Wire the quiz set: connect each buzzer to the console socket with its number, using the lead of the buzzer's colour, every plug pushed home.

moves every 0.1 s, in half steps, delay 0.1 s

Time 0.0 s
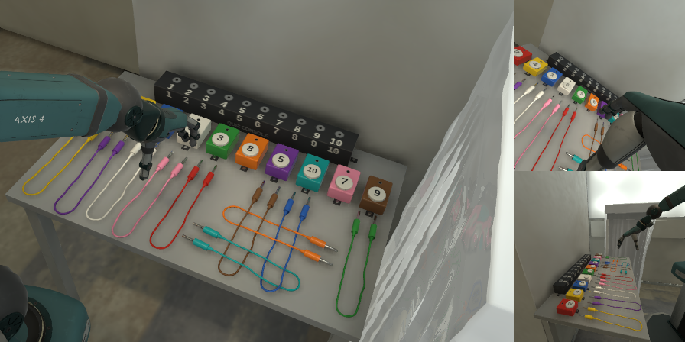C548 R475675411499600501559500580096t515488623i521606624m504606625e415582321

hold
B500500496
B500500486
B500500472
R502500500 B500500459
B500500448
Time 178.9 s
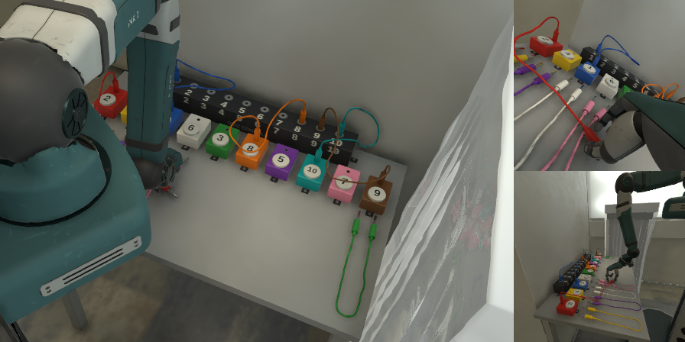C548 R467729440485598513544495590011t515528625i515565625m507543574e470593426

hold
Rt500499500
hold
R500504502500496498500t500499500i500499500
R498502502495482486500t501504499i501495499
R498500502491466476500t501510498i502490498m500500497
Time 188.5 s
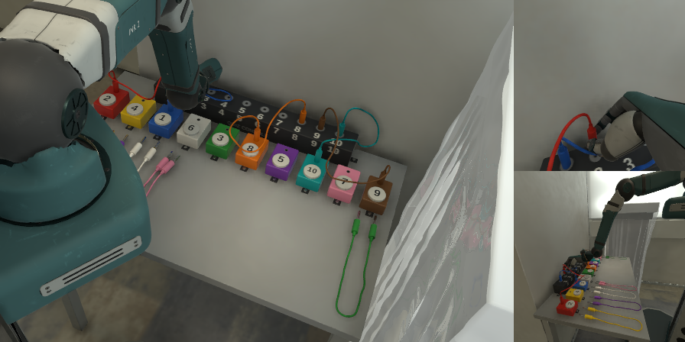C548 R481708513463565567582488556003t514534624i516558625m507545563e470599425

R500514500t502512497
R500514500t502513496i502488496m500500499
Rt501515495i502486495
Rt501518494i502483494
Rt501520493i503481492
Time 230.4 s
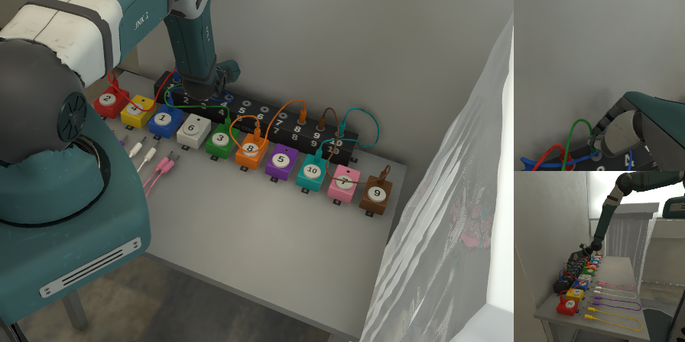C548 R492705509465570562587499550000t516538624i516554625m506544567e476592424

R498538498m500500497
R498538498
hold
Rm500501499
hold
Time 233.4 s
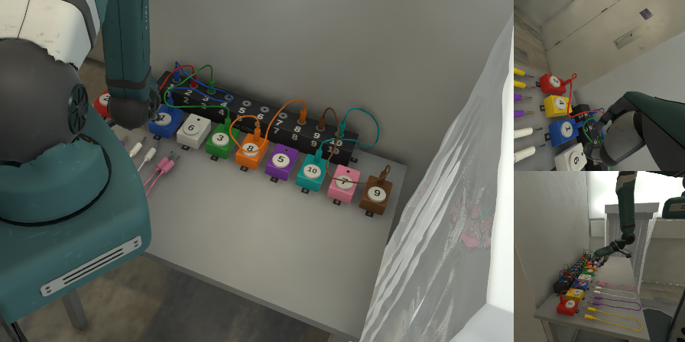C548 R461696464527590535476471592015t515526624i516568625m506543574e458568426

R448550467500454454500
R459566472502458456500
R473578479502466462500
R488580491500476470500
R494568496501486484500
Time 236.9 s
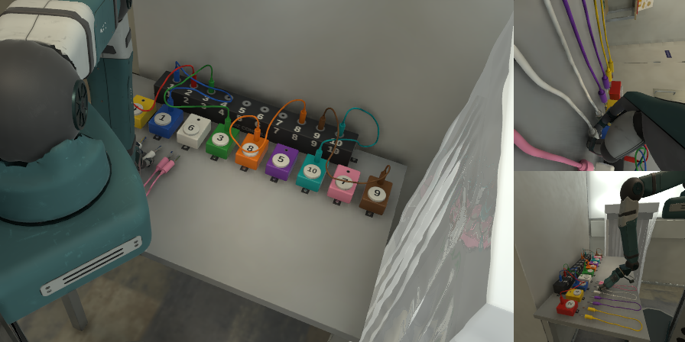C548 R454731459549571551432495573002t515535623i516560625m507544564e450605426

R486434457498500508500t500504499
R497400478497512518500t500506499i501493498
R507382488496524530500t501508498i501492498
R513378485496532540500t501510497i501490497
R517382483496538544500t501511496i502488496
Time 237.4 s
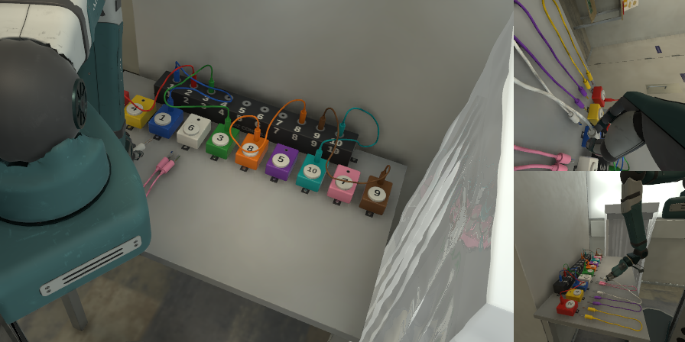C548 R452711449543578546438488578003t515534624i516560625m507545563e449586428

R519390481494542546500t501513496i502487495
R519398481494542548500t501512496
R519404483496544548500t501513496i502486495
R524410491498546546500
R530414502498546546500
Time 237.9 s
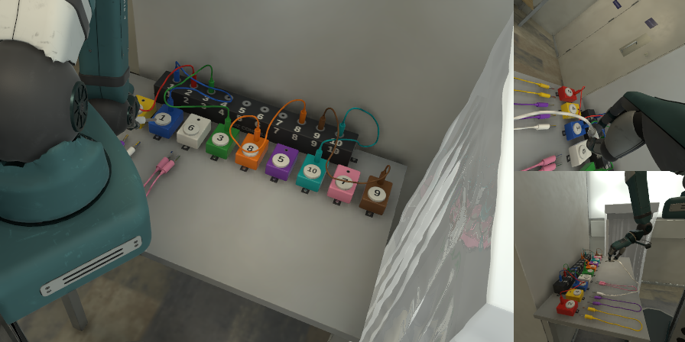C548 R455682443519593530480474595002t515535623i516560624m507545563e455554422

R539432522498548546500
R548456544500550544500t500510497i502488496
R553482559500550544500t500505499i501493498
R553506567502550544500
R552522570502548544500t500507498i501492498
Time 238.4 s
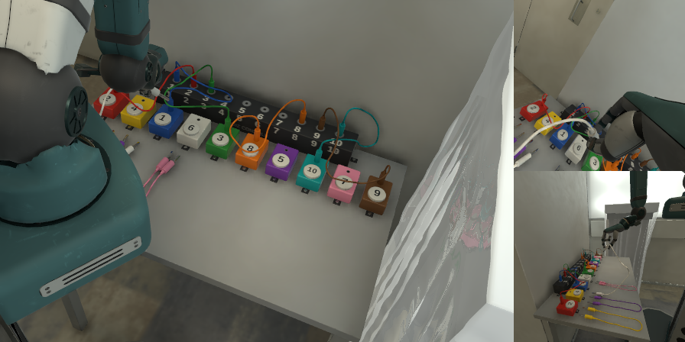C548 R464668451490596527534478591003t514535624i516560625m507545563e463536411

R550528570504546542500t501509497i502491497
R550532572506546542500t501511496i502489496
R552534572506546542500t501512496i502487496
R552544574506546542500t501514496i502486495
R550560572506544542500
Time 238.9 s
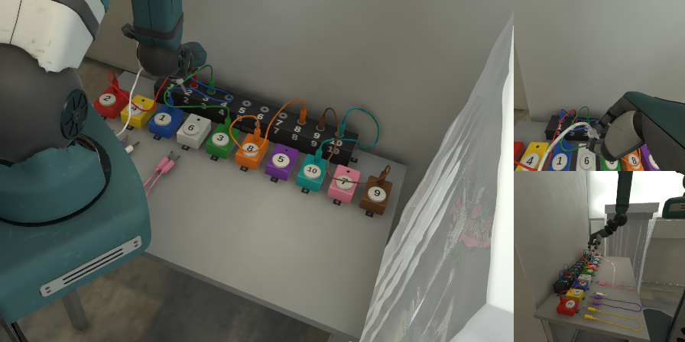C548 R475675471466586540575499566003t514535623i516560625m507545563e470545416

R545578562506542538500i502485495
R536596546506538534500
R525602529503528526500
R515594511503516514500
R508576500
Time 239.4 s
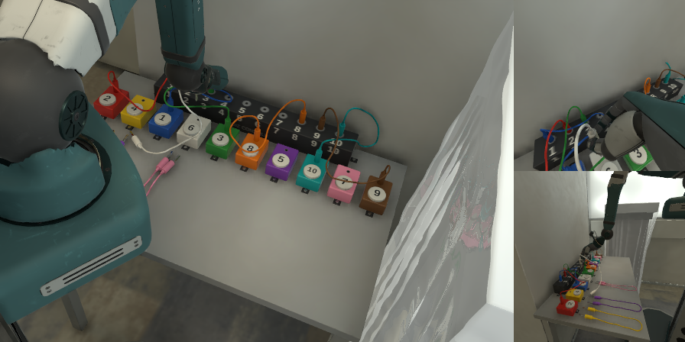C548 R484696488457570557590525537002t513535624i516560625m507545563e475569423

R506558496
R504536498
R502516498t503513496i502487496
Rt502508498i501492498
Rt502506499i501493498
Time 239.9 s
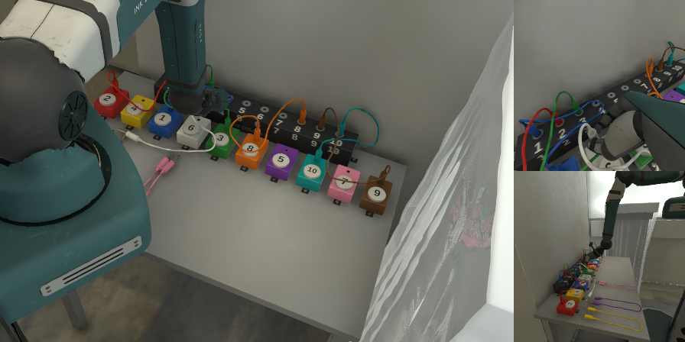C548 R485710488457569558590526535002t514535624i516560625m507545563e476582425

hold
hold
R500500500t501507498i501492498
R500504500504498498500
R502508500506496494500
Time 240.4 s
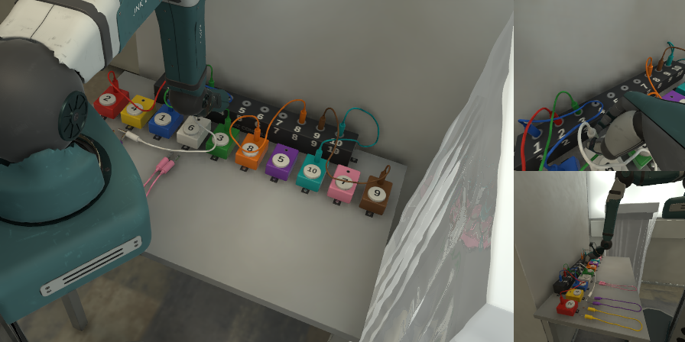C548 R485710488457569558590526535003t514535624i515560626m507545563e476582425

R502512498
R500512500502500498500
R500512500502500500500
R498516498t501509498i502490497
Rt501511497i502488496
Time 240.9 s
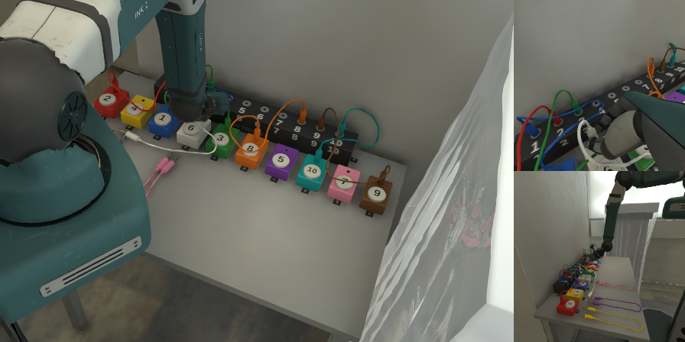C548 R486712488459568560590522537003t515535624i515560626m507545563e476586425

Rt501508498i501492498
Rt502509497i501490497
Rt502508498i501491498
hold
Rt502511497i502488496
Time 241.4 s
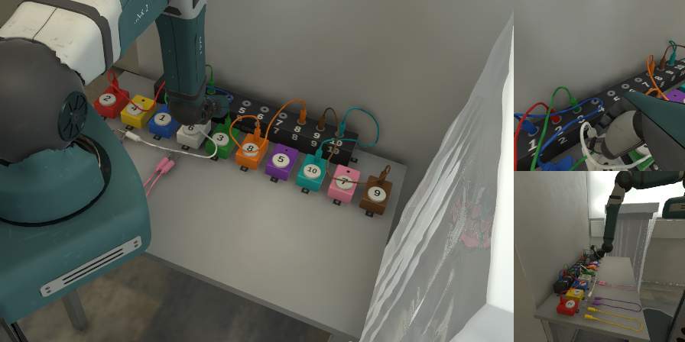C548 R485713488459569560590522537003t514535624i515560626m507545563e476587425

R500498500500498498500t502513496i502487495
R500502500
R500508500i502487496
R498514500
R498516498t502515496i502486496
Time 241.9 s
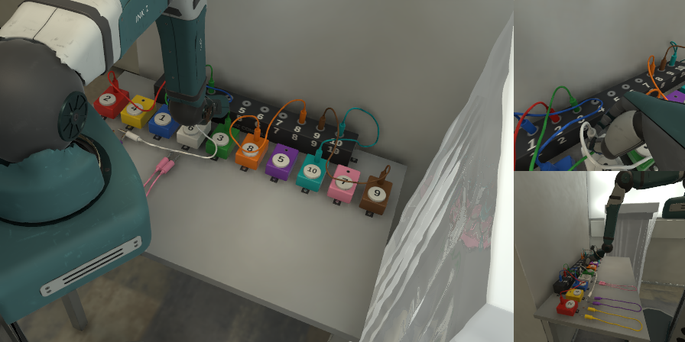C548 R486714488459569560590521538002t514535625i516559626m507545563e476588425

R498514498t502517494i503484494
Rt502520493i503481493
Rt503522491i504479491
Rt503525490i504477490
Rt503527489i504475488
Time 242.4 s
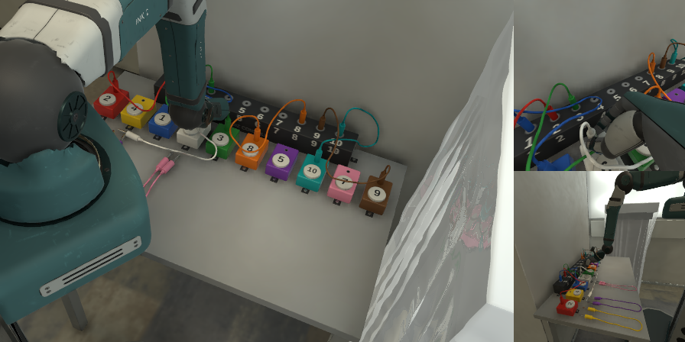C548 R486716487459569560590521538002t515535625i516559626m507545563e476590424

hold
hold
Rt503521492i502479491m500500501
R498498502t502508497i500492497m499499506
R498490502504494492500t501497499i498502499m499498508
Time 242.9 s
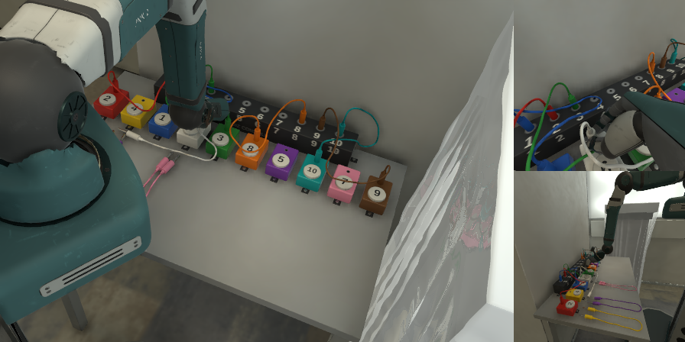C548 R486716487459569559590521538001t515535624i519558626m507545563e476590424

R498480502509486482500t500495500i495505500m500500507
R498472502513484475500t501495500i497504499m500501508
R496474502513484475500t501496501m500500503
R496484500509490484500t500498500i499501500m500500502
R496494500504496494500t500500501
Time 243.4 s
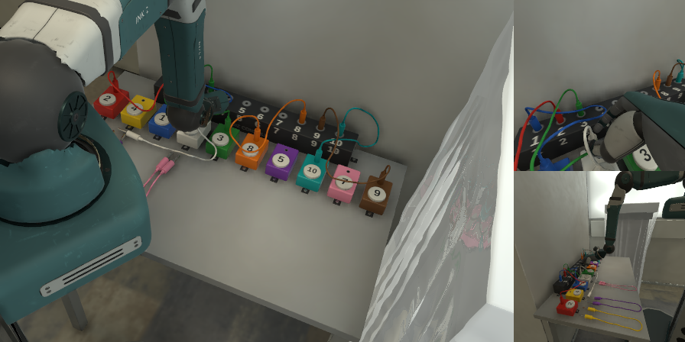C548 R486711488463571561587504548009t515530624i515563625m506544574e476588425

Rt500501500
hold
Rt500505500i501496500
Rt500506500i501494500
Rt500506500
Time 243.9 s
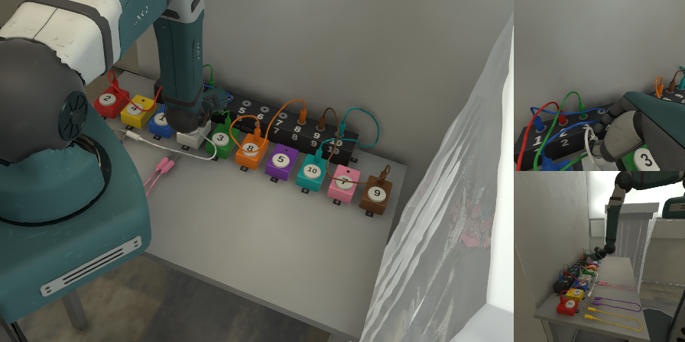C548 R485710488464571561587501550008t515531625i515563626m506543574e476588425

Rt500506500i501494500
Rt500506500i501494500
Rt500506500i501494500
Rt500503499i500497499
Rt500511496i501489496m500500498
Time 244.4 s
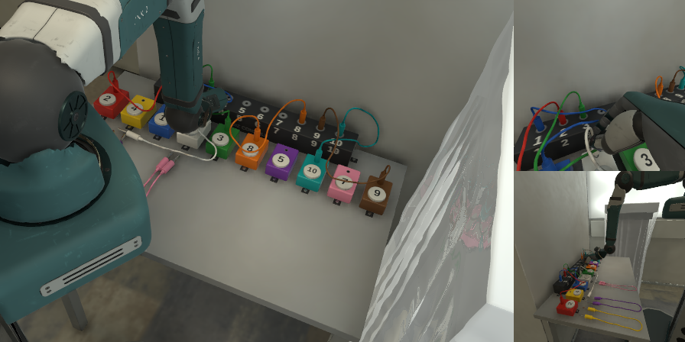C548 R485710488464571561587501550000t515538626i517556627m506544574e476588425

Rt501516494i502484494m500500497
Rt501518494i503483494m500500497
Rm500500497
Rm500500497
Rm500500497
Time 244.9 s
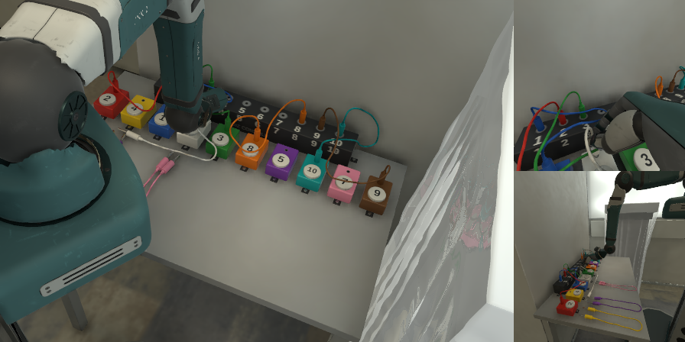C548 R485710488464571561587501550000t515539625i517555626m506544571e476588425

R500506500t501516494m500500497
R498514500
R498522498m500500497
R500530498
R500534500m500500497
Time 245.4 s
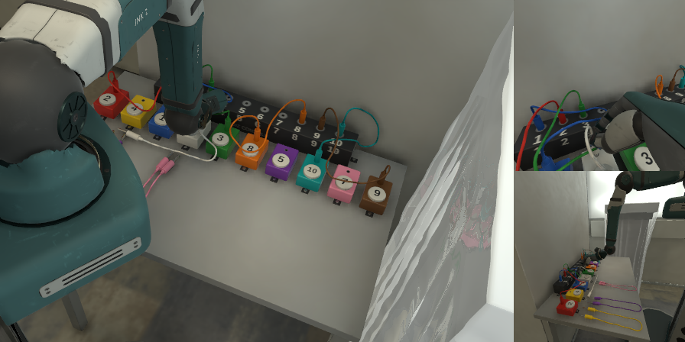C548 R485711488464570562587500550000t517540625i518555627m507544566e476590425

R498534500
R500526500
R500520500m500501499
hold
hold
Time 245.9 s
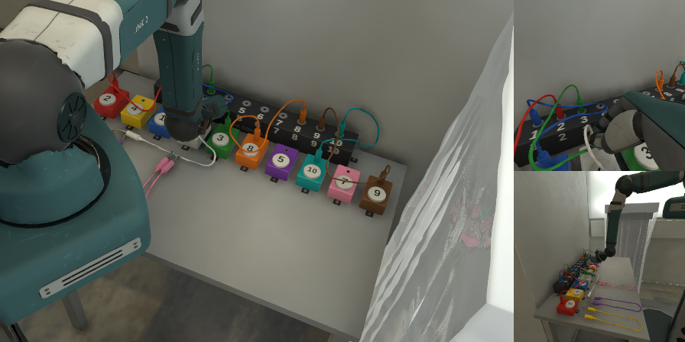C548 R485715488465570562587500550000t517539625i518556627m507544563e476594424

R500510500t499515495i501484494
R500504500t498506497i500493497m500499504
R500504500t498495499i499504499m500500507
R500502498t498489499i498511499m500499510
R505488486500502500500t498489500m500498505
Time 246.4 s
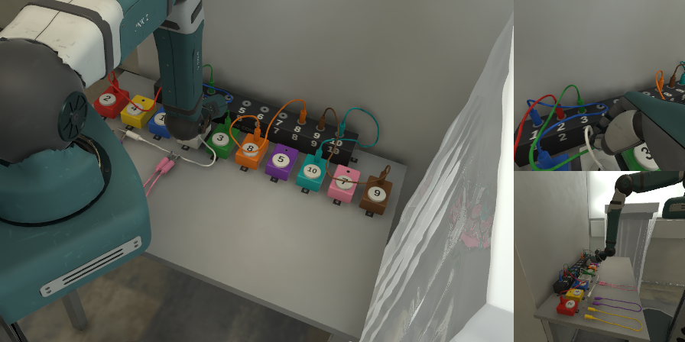C548 R485715488464570561587500550000t516538624i517556626m507544566e476593424

R513468471500504500500t499490500i498509499m500499504
R514446453500504500500t500496500i499503500m500500502
R507432440500504498500t500499500i499500500
R493422430t500501500i500499500
R470422427500496496500
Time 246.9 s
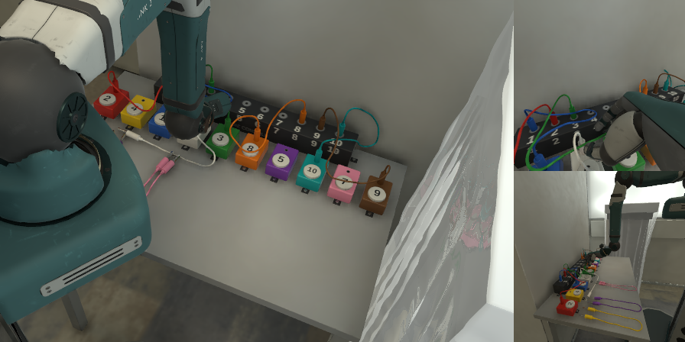C548 R488704478467571562588500547013t515527624i515567625m507543574e479581424

R435444445502486492500
R402474471502476492500
R388508502502470492500
R385536520501468490500
R399562523502470492500
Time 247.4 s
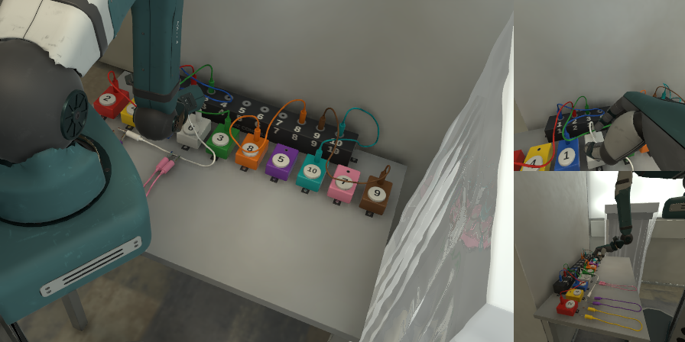C548 R470693466463573558580494560012t515528624i515566625m507543574e470571425

R419580520502476494500
R451588512502486496500
R478586505500492496500
R492570500
R498552498
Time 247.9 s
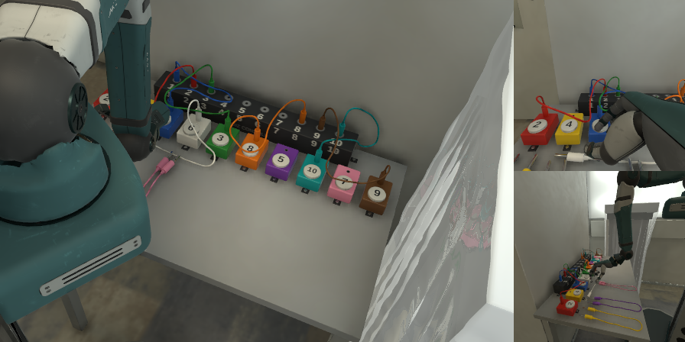C548 R452714470457575551567489573012t515528624i515566625m507543574e458592428

R502528498
hold
hold
hold
R487508513500496500500
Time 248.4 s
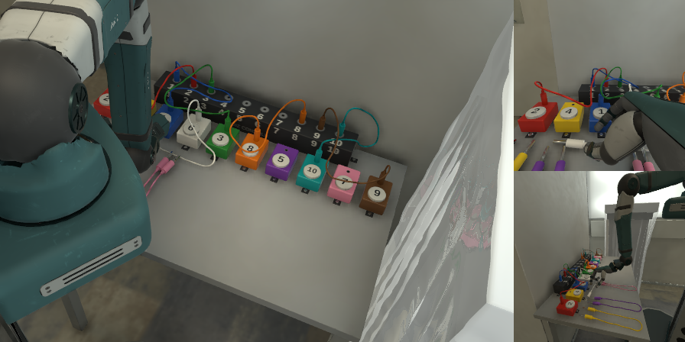C548 R452721470458575551567489573012t515528624i515566625m507543574e458599427

R471518527500494500500
R468530532500492500500
R471536529500494500500
R483538517
R492532504
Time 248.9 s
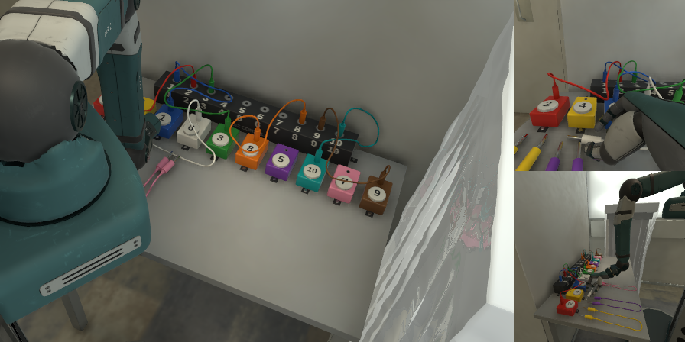C548 R445728477455575548563489577012t515528624i515566625m507543574e453605426

R496518494498500502500
R495506488494502504500
R495504484492502504500
R497504484494502504500t497496501
R497504488t496495501
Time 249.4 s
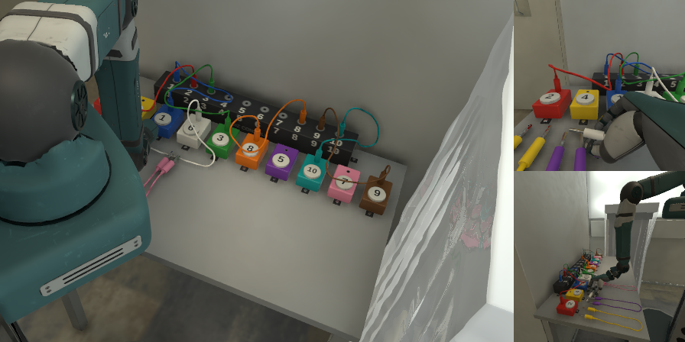C548 R444731475453575546564493576009t517531623i515566625m507543574e452607425

R500502494t496494501
R500502496498500500500t495494501
Rt495493501
hold
R502504498t494493502
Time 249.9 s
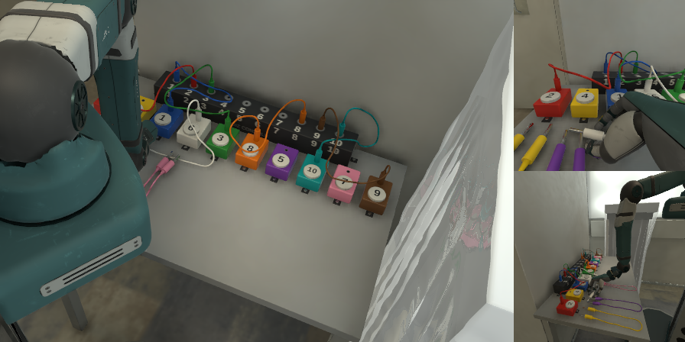C548 R443731474452575546565495576010t517530624i515566625m507543574e452607426

Rt494491501i500501500
R502502498t494490501
R502502496t494490501
R502502496t494491501
Rt494492501
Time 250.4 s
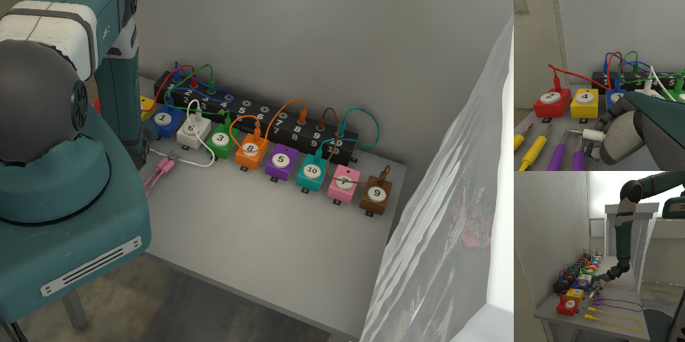C548 R443730474452575546565495576014t516526624i515567625m507543574e452606426

hold
R502500496
R509488490500502500500
R517476483500504500500
R521466479500504500500t500501499
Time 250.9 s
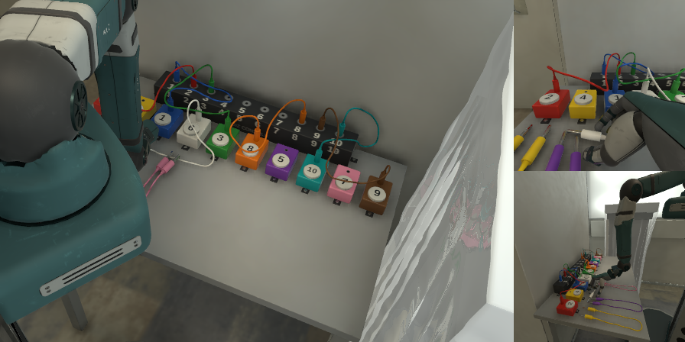C548 R445729473453575546565495575020t511520625i515567625m507543574e453605426

R521462479500504500500t504505499
R519466483500504500500t504506499
R513476487
R506488492500502500500
hold
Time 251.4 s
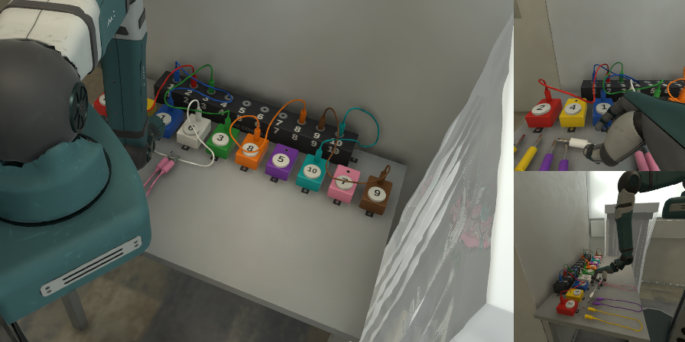C548 R449720468455575548568495573015t514525624i515567625m507543574e456597427

Rt501501500
R500500500
R496502504498496496500
R487506515491486486500t501505499i501495499m500500499
R479512525487478477500t500501500i500500501m499500500
R476514531483470471500t501506499i501495499m500500499
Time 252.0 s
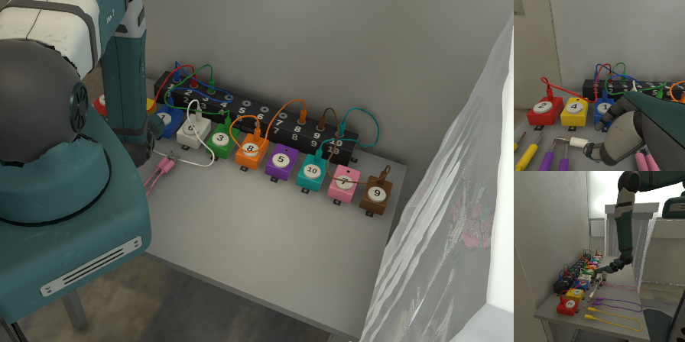C548 R448721469456579544565494576013t515527624i515566625m507543574e455596428

R478516531478466469500t500499501i500501501
R479524527481468471500t500503499i500496499m500501500
R483530519485472475500t499498501i499501501m500500501
R493528510491484486500
R498522502m500500501
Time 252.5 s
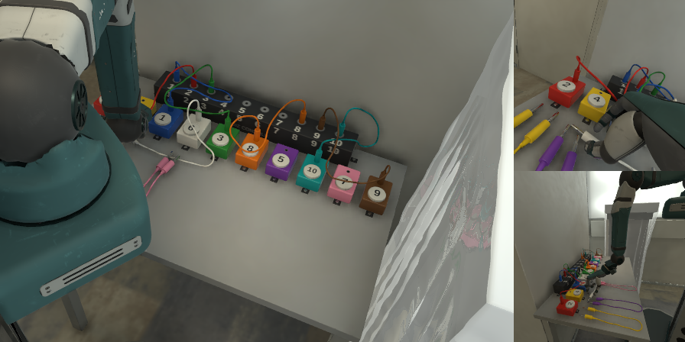C548 R443728475470594519539494592009t515530624i516563625m506544573e451594428

R500512500
hold
R500506500500500500500
Rt500499500
R500506500500496496500t500502500i500498500
